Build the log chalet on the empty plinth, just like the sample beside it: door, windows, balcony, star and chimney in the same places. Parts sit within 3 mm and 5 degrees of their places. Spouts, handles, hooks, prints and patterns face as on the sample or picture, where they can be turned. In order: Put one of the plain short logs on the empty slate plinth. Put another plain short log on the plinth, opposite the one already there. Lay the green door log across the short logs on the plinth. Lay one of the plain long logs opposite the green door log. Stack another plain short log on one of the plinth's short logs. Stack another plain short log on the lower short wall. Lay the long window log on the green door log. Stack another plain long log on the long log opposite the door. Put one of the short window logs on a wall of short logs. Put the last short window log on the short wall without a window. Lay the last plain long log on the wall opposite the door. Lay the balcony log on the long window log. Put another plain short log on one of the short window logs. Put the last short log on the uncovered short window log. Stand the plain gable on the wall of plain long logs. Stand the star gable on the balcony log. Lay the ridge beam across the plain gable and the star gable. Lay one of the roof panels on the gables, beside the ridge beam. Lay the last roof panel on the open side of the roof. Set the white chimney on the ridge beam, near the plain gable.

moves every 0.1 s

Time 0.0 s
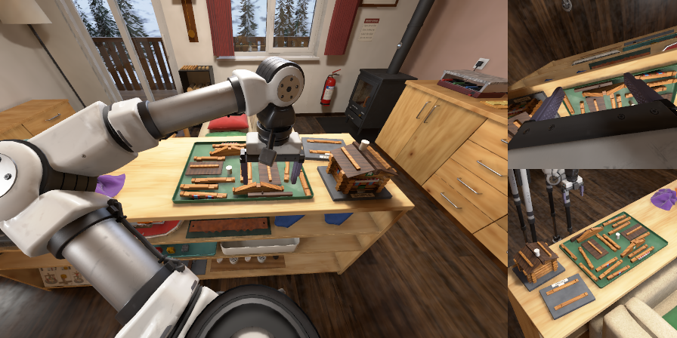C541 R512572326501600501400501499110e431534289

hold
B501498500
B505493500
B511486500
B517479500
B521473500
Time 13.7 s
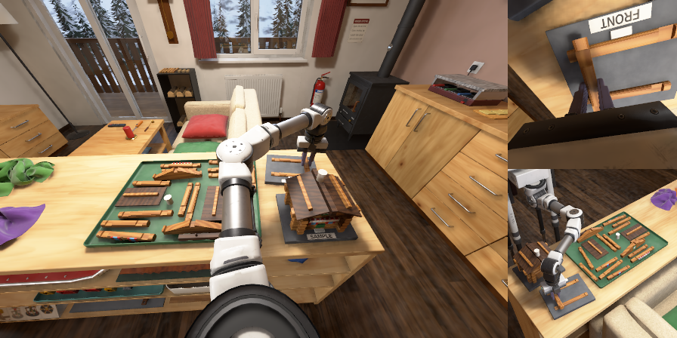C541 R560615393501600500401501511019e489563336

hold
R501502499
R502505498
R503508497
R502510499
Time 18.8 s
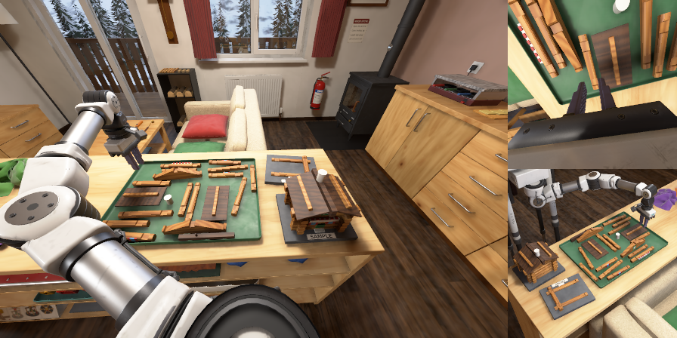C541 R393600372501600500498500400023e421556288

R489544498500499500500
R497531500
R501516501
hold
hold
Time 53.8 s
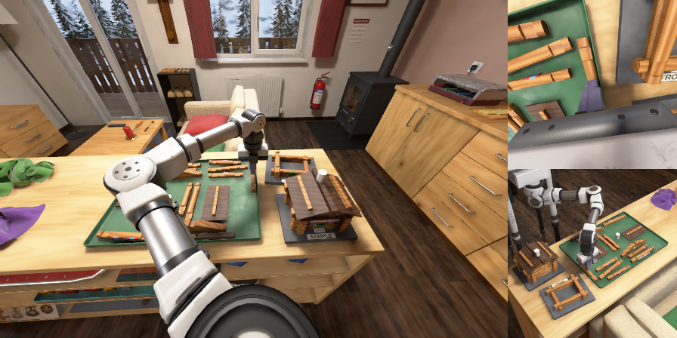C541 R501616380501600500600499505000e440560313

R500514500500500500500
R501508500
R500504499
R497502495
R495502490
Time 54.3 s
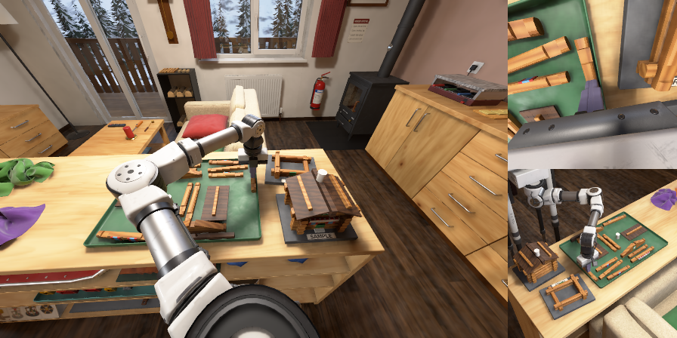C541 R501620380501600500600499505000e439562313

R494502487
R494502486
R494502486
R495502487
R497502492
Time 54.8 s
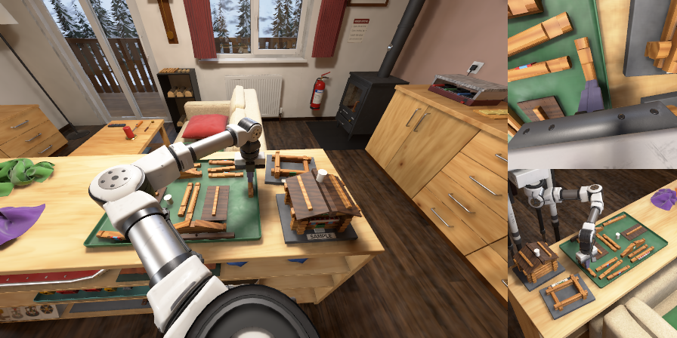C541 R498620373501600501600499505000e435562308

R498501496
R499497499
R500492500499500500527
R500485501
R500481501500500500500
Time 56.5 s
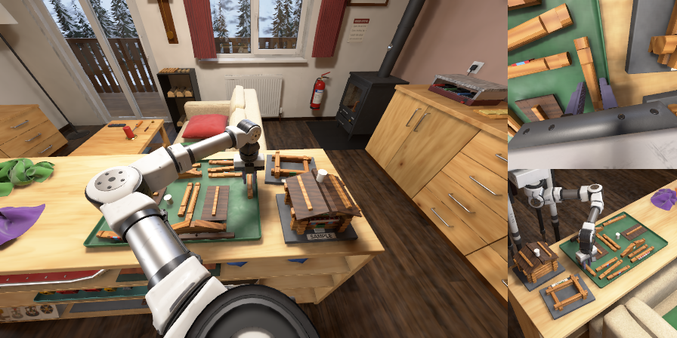C541 R498621372501600500600499505027e434562307

R500508500
R500505500500500500500
R500502500
hold
hold
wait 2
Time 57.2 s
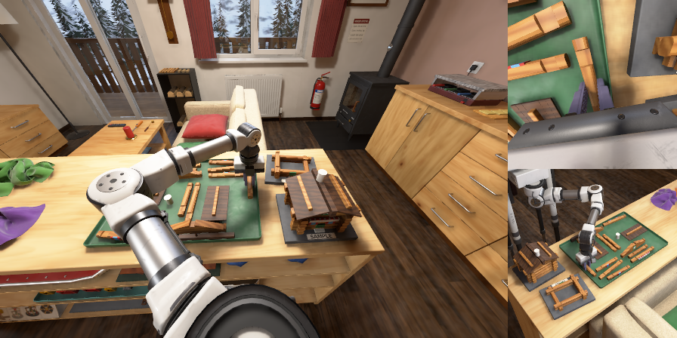C541 R498623372501600501600499505019e434563307

R500488500
R502473501
R513459505
R528456510500501500500
R545468515500503501500
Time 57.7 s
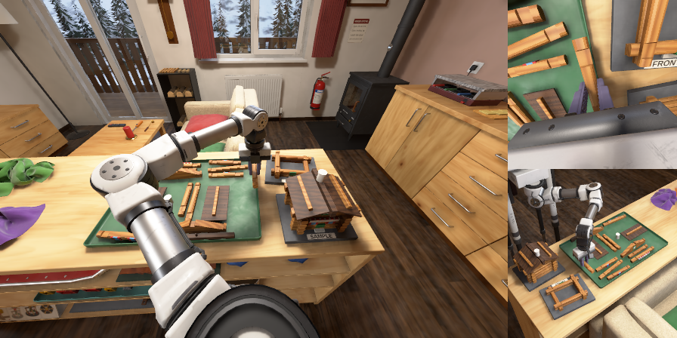C541 R505608375501600500600499504019e438556310

R557483519500504501500
R564495521500505500500
R565500522500505500500
R564502521500505500500
R564503521500505500500
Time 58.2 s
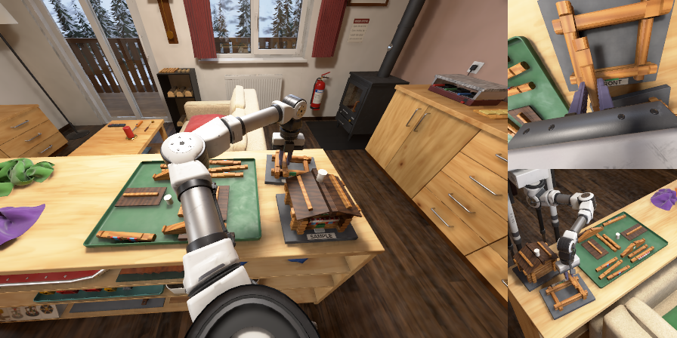C541 R537606384500600499600500495019e463554327

R563504521501505499500
R560507520501505500500
R548510516
R533512511500502500500
R516509507
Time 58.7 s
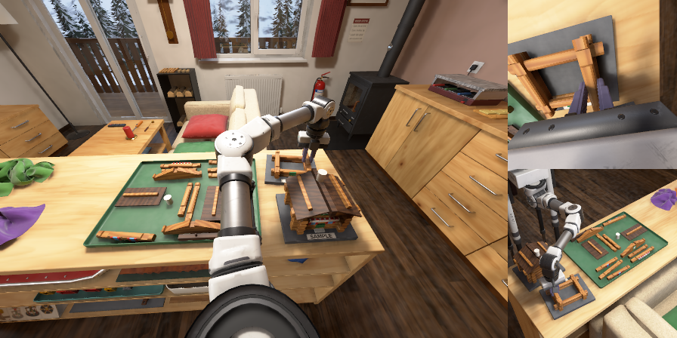C541 R561610392500600499599500489019e489557335

hold
hold
hold
hold
R500504499501500500500
R500507499502500499500
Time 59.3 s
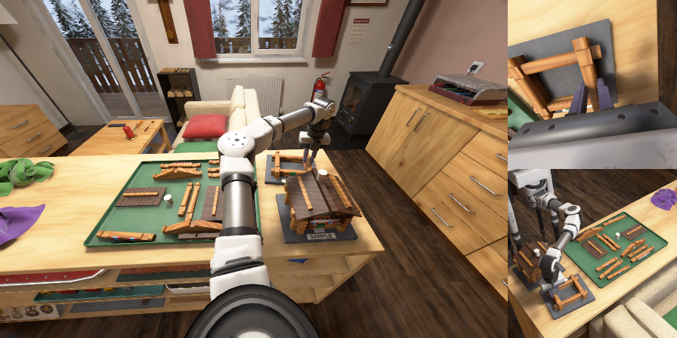C541 R561611392500600500599500489019e491558336

R500510499
R500509499
R500508500
R500506500
hold
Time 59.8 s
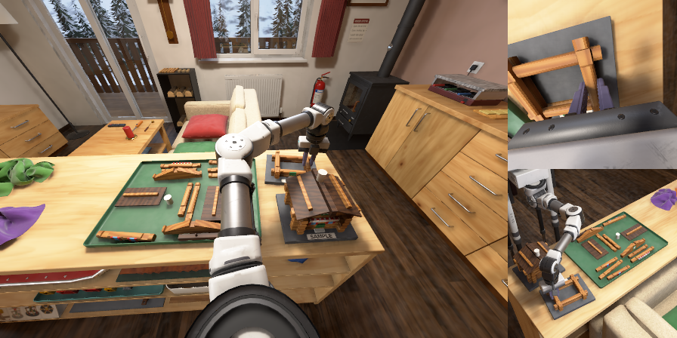C541 R561615392501600501599499489019e489560336

R500502500
hold
hold
R500500500500500500500
hold
hold
hold
R500500500500500500514
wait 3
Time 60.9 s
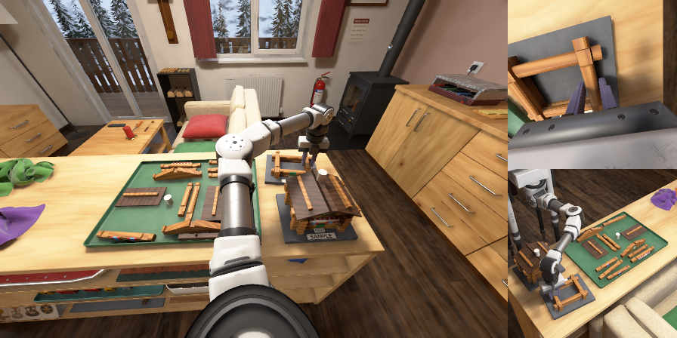C541 R561615392501600501599499489026e489560336

hold
hold
R500496500
R498485500
R489475497
R469474490500498500500
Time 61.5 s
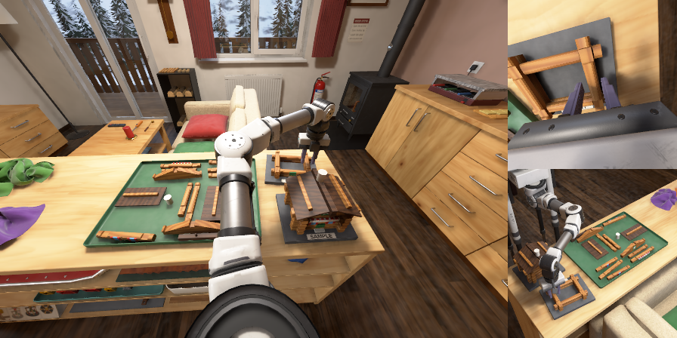C541 R560610392501600501599499489033e488557335

R450481484500494500491
R439491481500488500500
R436498479499484500500
R435502478499482500500
R435502478499481500500
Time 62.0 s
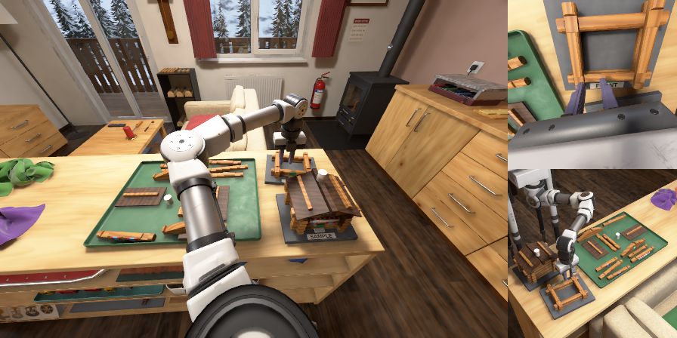C541 R532605383501600501600499509024e460552325

R436502478499480500500
R437502478499480500500
R437502477500480500500e454499460
R437502476500480500500e457501458
R437502474499480500500
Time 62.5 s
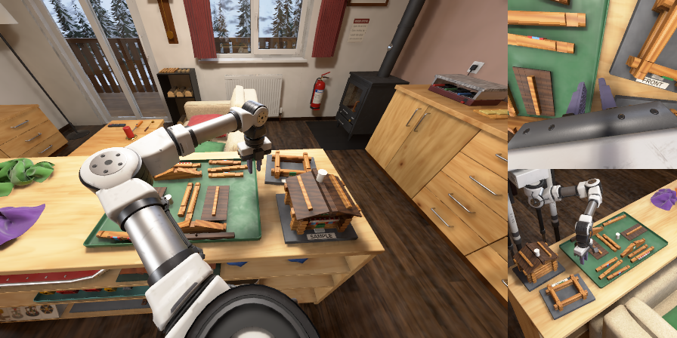C541 R500606372501600502591498542024e436551306

R438503473499480501500
R439502472499480501500
R440502472499481500500
R441502471500481500500
R442502469500480500500
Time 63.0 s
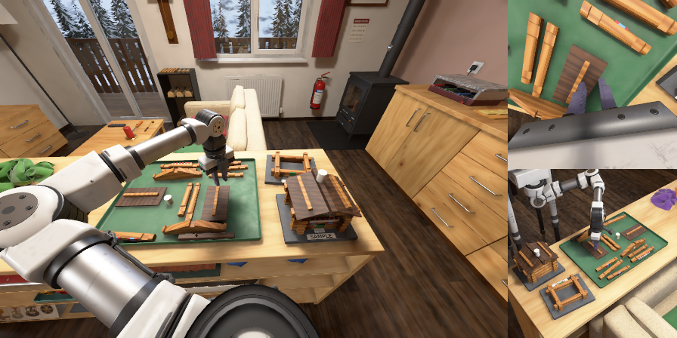C541 R469607359501600501571499570024e420551281

R442502468500480500500
R442502467499480500500e486503448
R443503465499481500500e490503449
R445502464499481501500e493503449
R445502463500480501500
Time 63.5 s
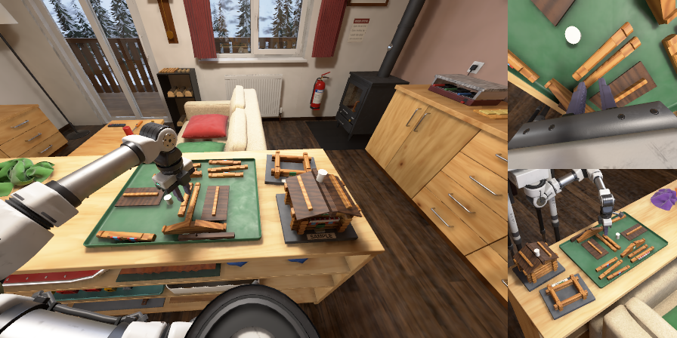C541 R440608342500600501543499590024e413551255

R445502463500480500500
R444502463500480500500
R445503464499482500500
R446505464499485501500
R451507467500489501500
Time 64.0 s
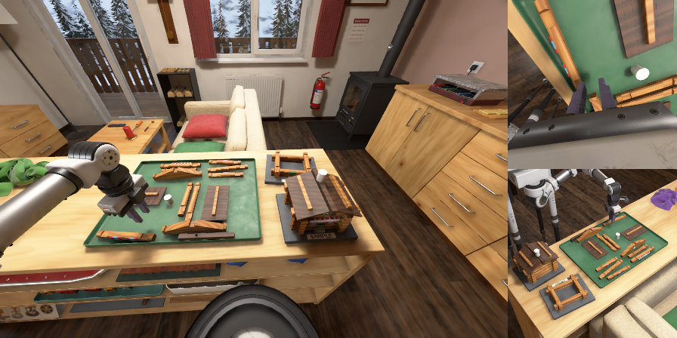C541 R412609324500600501513499599024e414553233

R463510474500494500500
R477511484500497500500
R489508493
hold
hold
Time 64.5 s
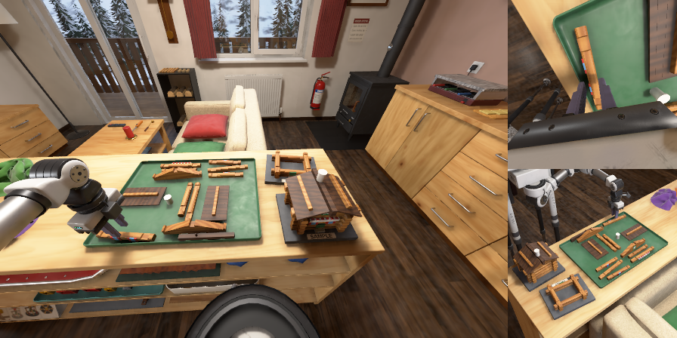C541 R401613316500600501506499600024e414555226

hold
R500507500
R500514500500501500500
R500519500
R500518500
R500516500
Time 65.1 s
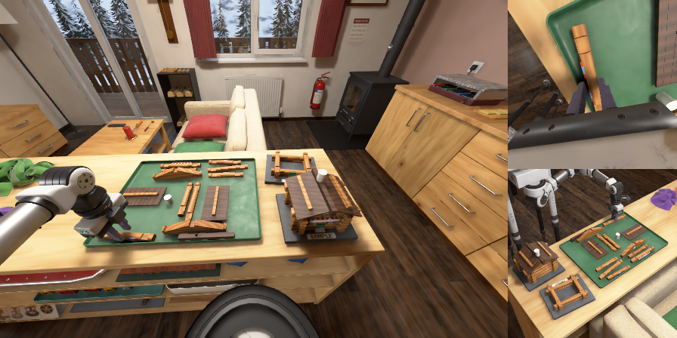C541 R401619316500600501507499600024e414558226

R500514500500500500487
R500509500
R500504500
R500501500
hold
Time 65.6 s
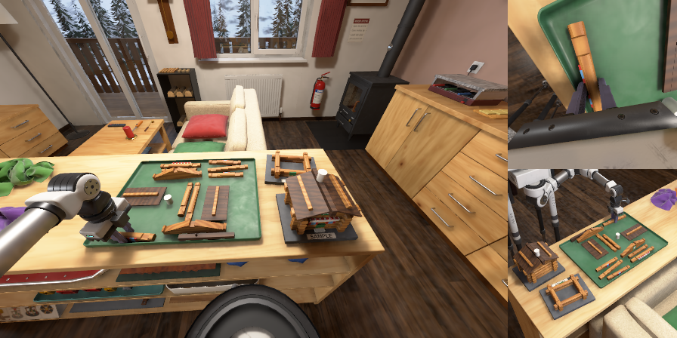C541 R401623316500600501507499600024e413560226

hold
hold
hold
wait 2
R500488500
R501474501
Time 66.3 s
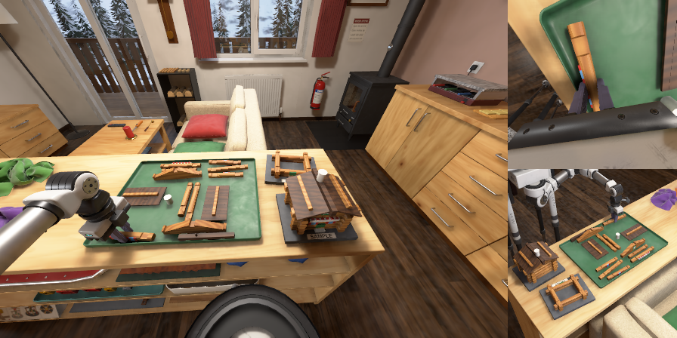C541 R401621316500600501507499600019e414559226

R505458504e502484504
R512452508e503478508
R526458518e501479518
R539470527
R548486534
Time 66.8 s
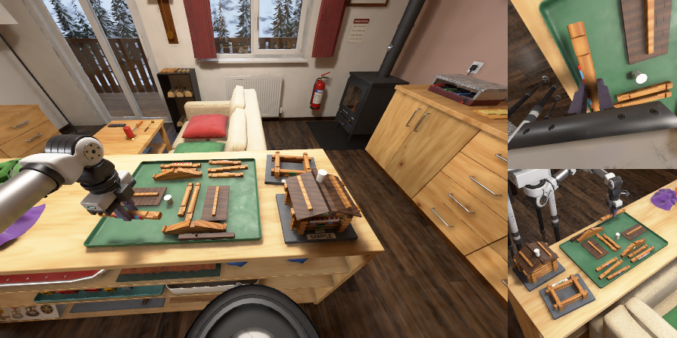C541 R413602325500600501507499600019e414550232

R551495535
R553500535
R553501535500501500500
R553501534
R553501533
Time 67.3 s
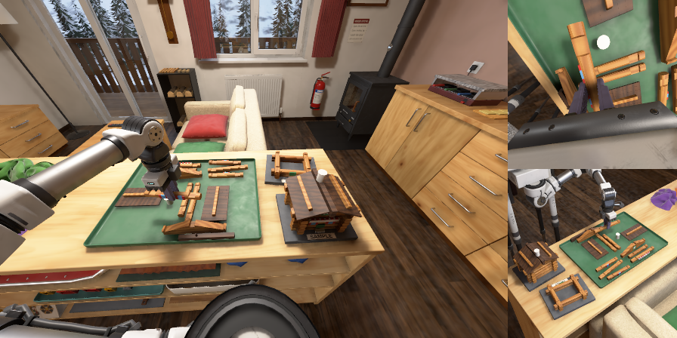C541 R437602340499600500508500600019e415545252

R554501532
R554501532
R555501531500501499500
R556501530e512508550
R556501528e513516551
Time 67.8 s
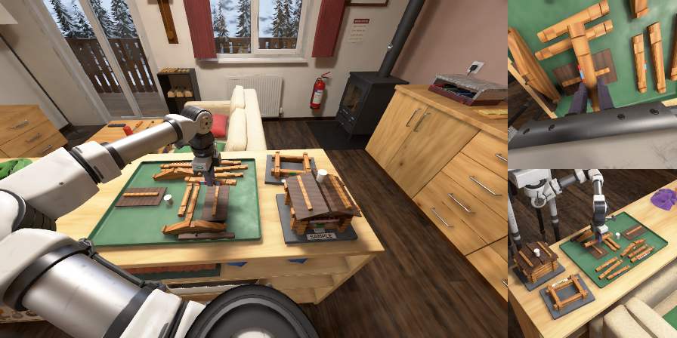C541 R468602357500600500509500600019e420543276

R557501527e518511550
R557501525500501500500e524502548
R558501524
R559501522
R560501521
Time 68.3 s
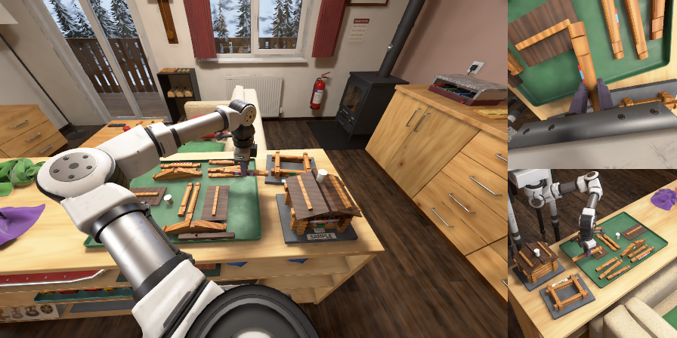C541 R497603368500600499510501600019e433545300

R560501519
R560501519501501500500
R560501518
R560501518
R560503517
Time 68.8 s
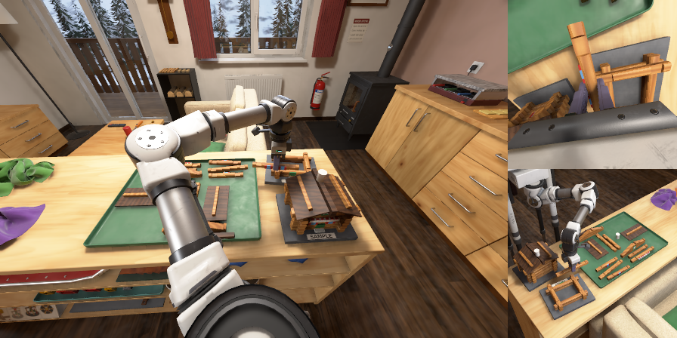C541 R527604377500600500511500599019e454545319

R556505516
R544509513
R530511509
R515508505
hold
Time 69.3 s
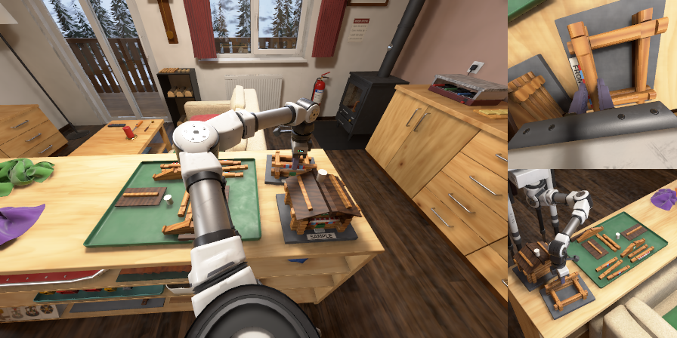C541 R544608382500600500511500599019e470548328

R500500500
hold
hold
R500504500500501500500e498506501
R500508499
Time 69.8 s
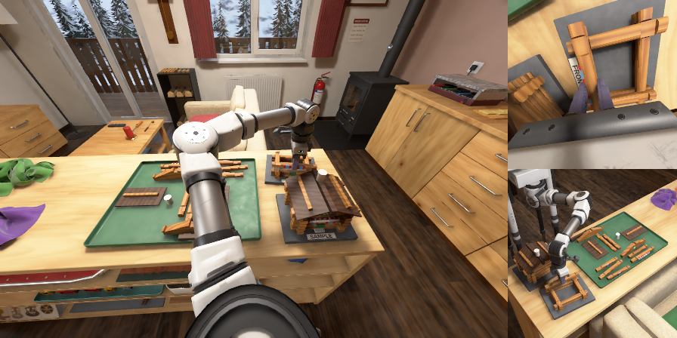C541 R544609382501600500511500599019e470548329

R500511499
R500509500
R500508500
R501506500
hold
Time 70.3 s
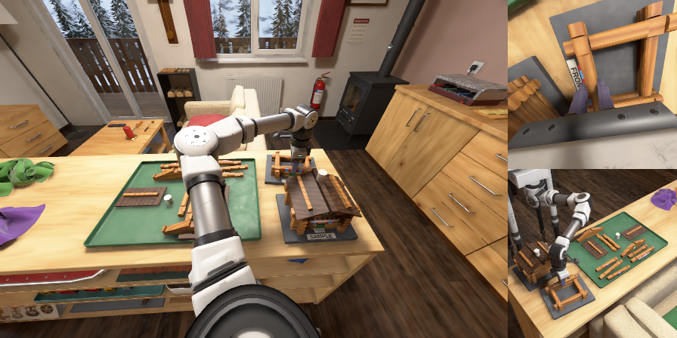C541 R544613381501600500511500599019e470551329

R500501500
hold
hold
R500501500500500500515
hold
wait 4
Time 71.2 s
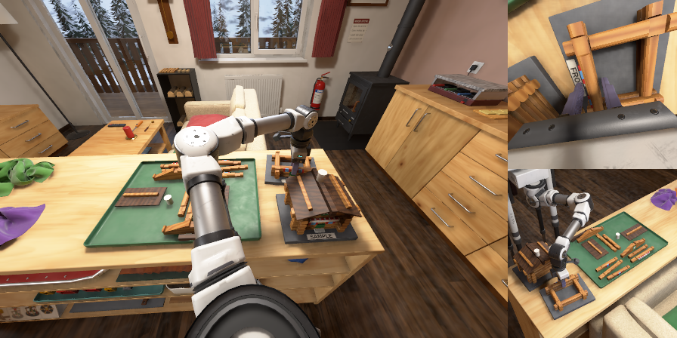C541 R544613381501600500511500599034e470551329

R500493500
R500483500
R491472502
R476469505
R460475507500497500496
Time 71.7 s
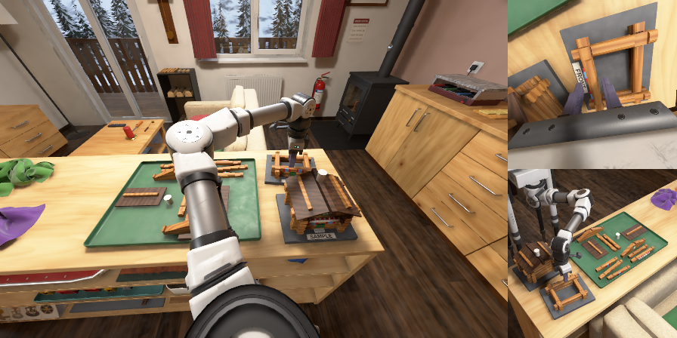C541 R540604382501600500512500599034e468547327

R448489509500495500500
R442501510499493500500
R440508510499493500500
R440510510500493501500
R440511510500493501500
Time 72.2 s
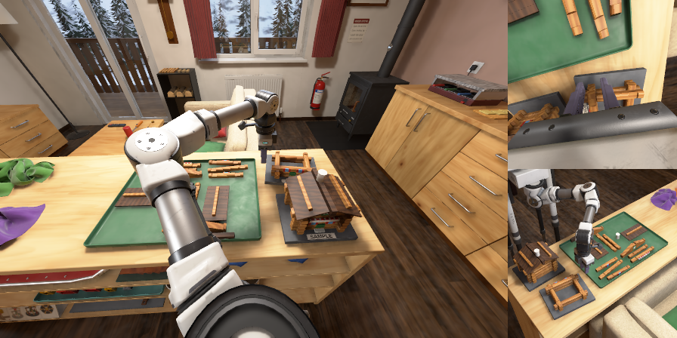C541 R510603388500600500500500600030e452547319

R440510510500493500500
R441510511500493500500
R442511510501493500500e479511487
R444513510500493500500
R451515508500494500500
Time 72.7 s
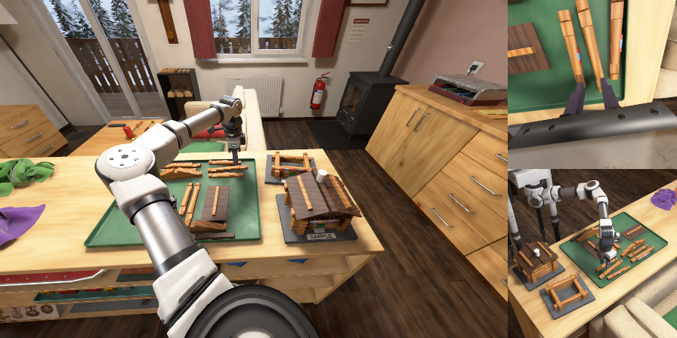C541 R481609393501600500487500599030e441551312

R465515506
R480513503
hold
hold
hold
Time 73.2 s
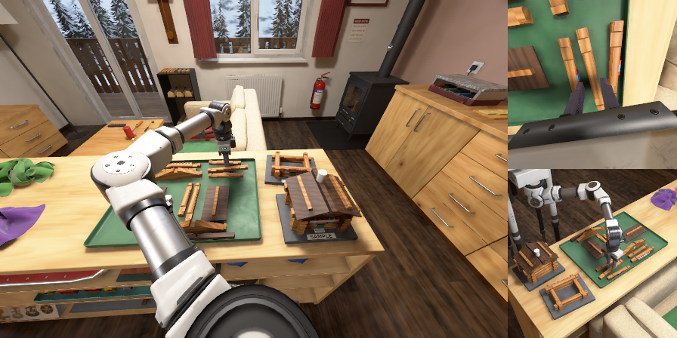C541 R473613395501600500486500599030e439554310

R500500500
hold
R500504501
R501511501500499500500
R502517501
R501519501
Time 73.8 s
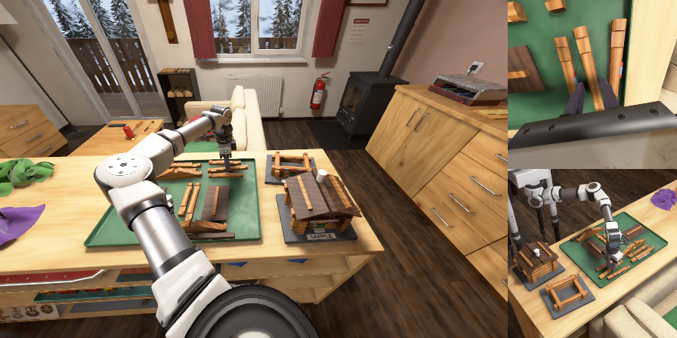C541 R474618395501600500485500599030e439556311

R501517500
R500515500
R500511500500500501481
R500507500
hold
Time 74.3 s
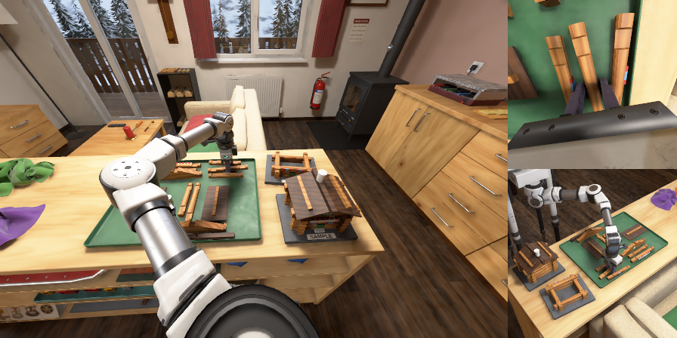C541 R474624395500600500485500599030e439559312

R500501500
hold
hold
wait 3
R500488500
R503475501
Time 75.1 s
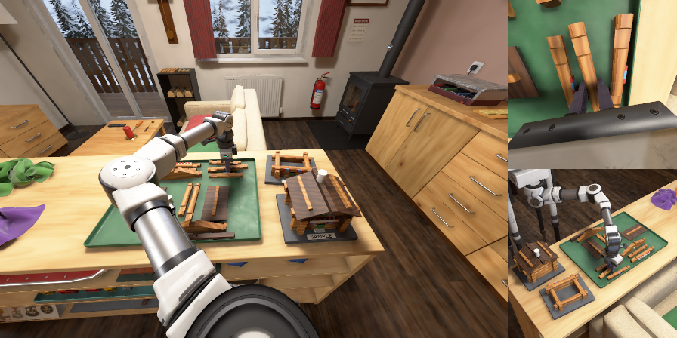C541 R474623395500600500485500599019e439558311

R515463503501501500500
R531461506500502500500
R548468508500504500500
R557479510500506500500
R562488510500507500500
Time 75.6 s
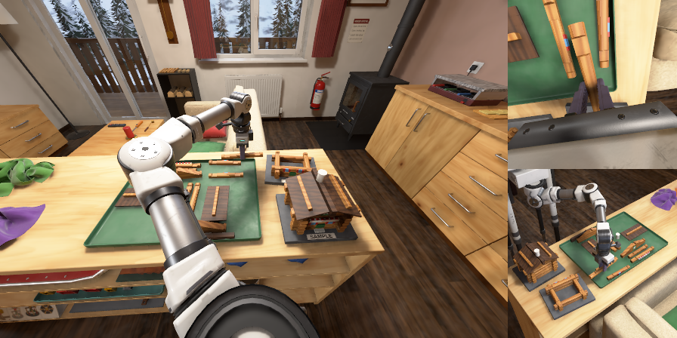C541 R494606398500600500491500600019e448551317

R563490511500507500500
R563491511500507500500
R563492511500507500500
R563493511500507500500
R563494510500507499500
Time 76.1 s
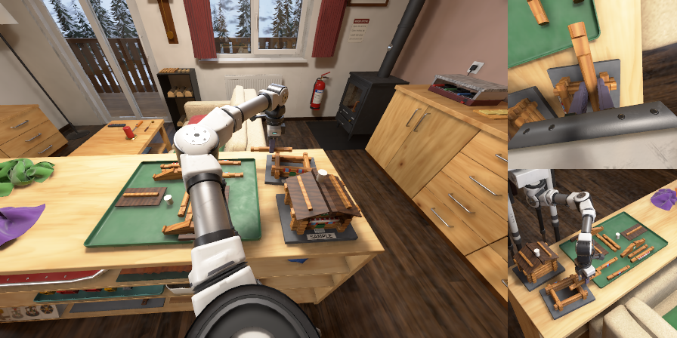C541 R525602403500600500504500600019e470550329

R562499510500507499500
R557506510500506500500
R542514507
R524519504501502500500
R509514502
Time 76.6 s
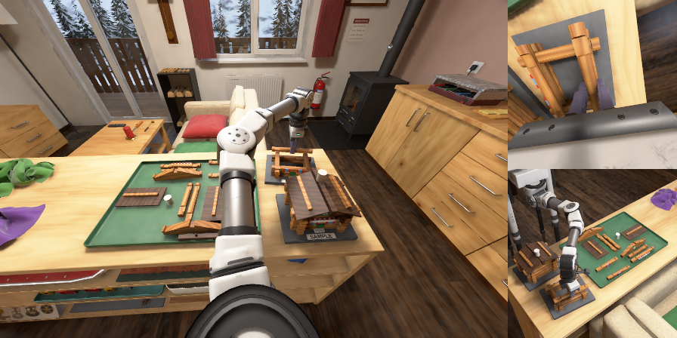C541 R546608406500600500511500599019e491554335

R503506501
hold
hold
hold
R500504500
R500508499500499500500
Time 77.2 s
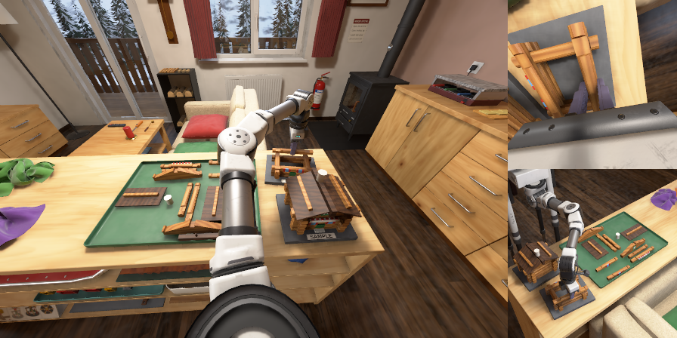C541 R547609406501600500511500599019e491555335

R500510499
R500509500
R500508500
R500507500
hold
